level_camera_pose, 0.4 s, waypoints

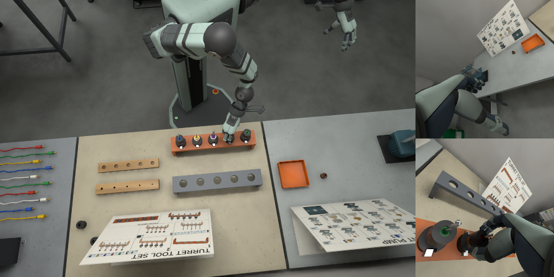R 94 939 359, -1 100 0, -48 0 -87, 37, tips 13 15 105, 20 64 105, 5 64 105, -9 34 55. L 489 733 666, 0 100 0, -60 0 80, 81, tips 13 10 103, 18 -89 104, 3 -89 105, -11 -90 102. Base. Camera 1087, 0 94 34, 100 0 0
R524735340499600500452500413037t500500500i500500500m500500500r500500500 L622683416500600500440500580081t500500500i500500500m500500500r500500500 B500500500

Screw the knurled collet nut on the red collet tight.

R524735340500600500532500405037
